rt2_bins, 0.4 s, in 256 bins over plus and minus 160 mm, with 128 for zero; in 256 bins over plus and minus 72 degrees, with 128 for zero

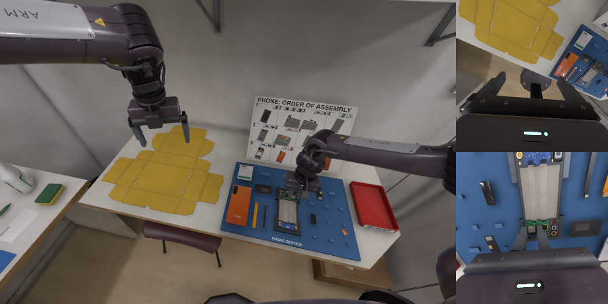R 475 -326 37, 1 0 -100, 34 94 0, 20. L 536 111 339, 0 0 -100, 0 -100 0, 110. Base. Camera 135 -13 703, 67 -9 -74, -13 -99 0

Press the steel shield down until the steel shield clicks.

0 128 128 128 128 128 128 254 128 128 128 128 128 128 0 128 128 128
